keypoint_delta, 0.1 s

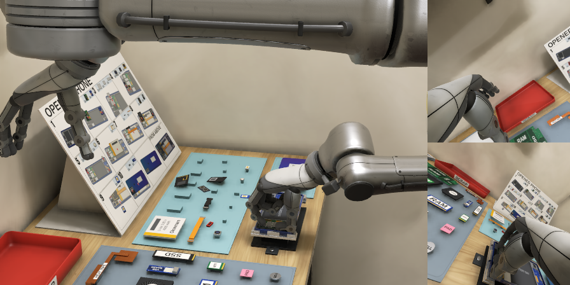R 96 695 1201, -17 98 7, -91 -18 38, 7, tips 17 34 120, 18 69 124, 6 47 80, -11 43 72. L -256 425 987, 0 100 0, 97 0 -23, 104, tips 9 10 133, 25 -112 135, 6 -113 135, -11 -113 131. Base. Camera 736, -1 39 92, 100 2 0

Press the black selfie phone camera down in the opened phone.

R499504500504500499496499503t499496504i500500500m500500500r500500500 L499500500500501501500501501 B500500500
